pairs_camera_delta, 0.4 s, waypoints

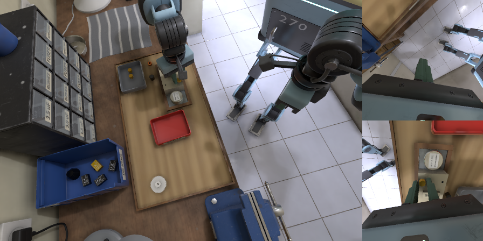R -9 -156 668, 9 35 93, -86 51 -11, 22. L 260 -42 468, 9 35 93, 58 -78 24, 0. Base. Camera 1532, -9 -34 -93

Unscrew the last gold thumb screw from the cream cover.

R: position x=+0 y=+0 z=+0 rotation rx=-1.5 ry=-5.7 rz=-15.4 grip=-10 | L: position x=+0 y=+0 z=+0 rotation rx=+0.0 ry=+0.0 rz=+0.0 grip=+1 | base forward=+0 left=+0 turn_left=+0.0
